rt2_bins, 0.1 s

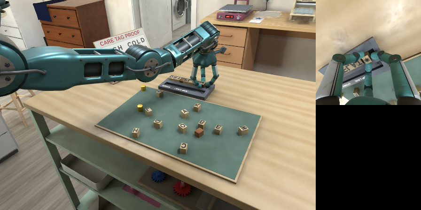R 708 -184 41, 7 -1 -100, -88 -47 -5, 23, tips 0 -21 151, 14 8 150, -19 11 152. Base. Camera -90 -481 494, 69 46 -55, 52 -85 -6

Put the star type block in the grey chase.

0 128 130 128 128 128 128 242 128 128 128 128 128 128 128 128 128 128 128 128
